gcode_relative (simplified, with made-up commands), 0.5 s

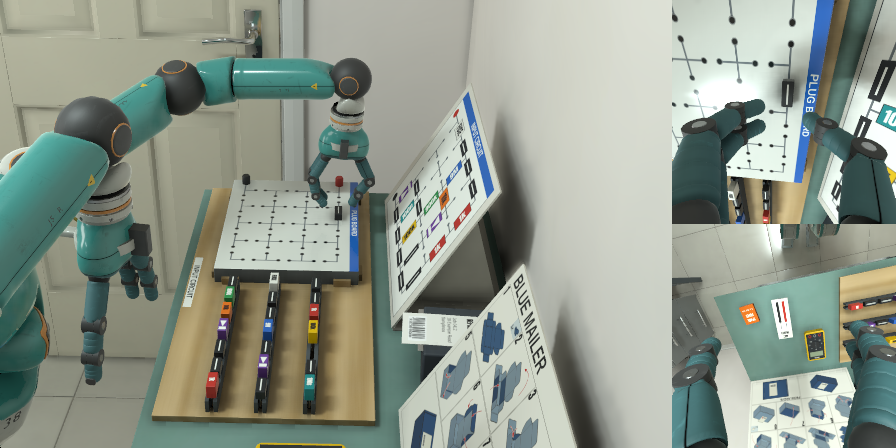R 372 -146 305, 0 0 -100, 0 100 0, 126, tips 0 -75 146, 12 74 147, -12 74 147. L 507 554 91, -7 -2 -100, 99 14 -8, 37, tips 0 28 145, 12 -27 146, -12 -27 146. Base. Camera 730 -906 931, -13 84 -52, 99 16 2

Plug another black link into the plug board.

T2 G91 G1 X8.0 Y-105.8 Z1.6 A0.3 B-1.3 C0.0 S45.0
T2 M100 (middle) 0.0 -1.1 0.1
